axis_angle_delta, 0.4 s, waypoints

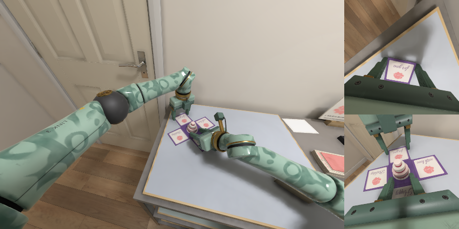R 556 -22 34, 62 55 -56, 66 -75 0, 41. L 659 69 30, 4 3 -100, 67 -74 0, 73. Base. Camera 207 17 447, 72 16 -67, 21 -98 0

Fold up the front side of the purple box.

right position: 0.0 0.0 -0.5; rotation: -0.05 0.35 -0.94 0.8
left position: -0.1 -0.1 0.9; rotation: -0.95 -0.25 -0.16 0.5; gripper: 7.0
base: 0.0 0.0 0.1
